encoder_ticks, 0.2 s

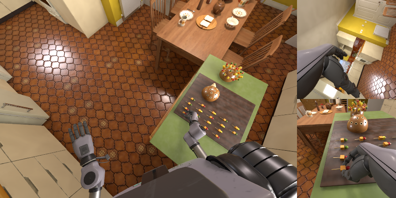R joints -46 7 112 -34 -39 119, 238 -349 32, 51 26 -82, 21 -96 -17, 0, tips 14 36 123, 21 59 124, 5 44 63, -12 42 57, -28 40 51. L joints -49 23 130 -83 -24 71, 331 315 261, 68 42 -61, -73 29 -62, 96, tips 15 12 123, 26 -105 124, 5 -106 125, -16 -106 122, -40 -102 103. Torso joints 636. Base. Camera 209 -18 840, 29 -11 -95, -35 -94 0
1526,2122,3324,1657,1604,3407,0,14,36,123,21,59,124,5,44,63,-12,42,57,-28,40,51,1495,2305,3527,1104,1776,2860,96,15,12,123,26,-105,124,5,-106,125,-16,-106,122,-40,-102,103,636,0,0,2048

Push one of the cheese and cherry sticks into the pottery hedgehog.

1541,2139,3380,1715,1496,3322,0,18,52,117,21,42,117,5,44,63,-12,43,55,-27,40,51,1496,2304,3527,1104,1777,2859,96,15,12,123,26,-105,124,5,-106,125,-16,-106,122,-40,-102,103,636,0,0,2048
